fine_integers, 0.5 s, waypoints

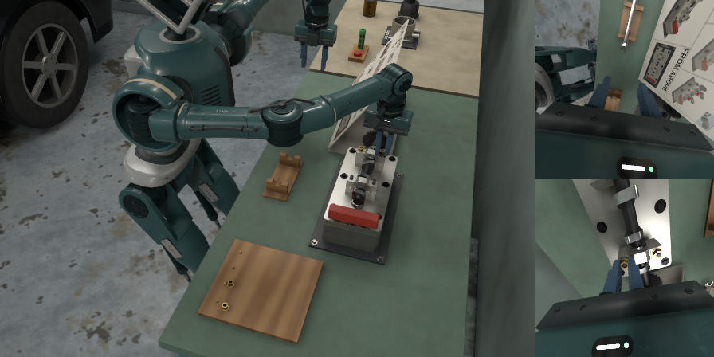R 563 35 991, 0 0 -100, -100 8 0, 12. L 314 254 1082, -1 0 -100, 100 0 -1, 47. Base. Camera 616 -1061 1823, -24 71 -66, 95 32 0
56269,3528,99080,-21316,23056,-20,1224,31400,25376,108168,-22158,-22241,111,4656,0,0,0

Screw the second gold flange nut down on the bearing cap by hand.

56287,3549,99119,-20898,23533,22,2724,31435,25382,108166,-22102,-22186,101,4657,2,3,0
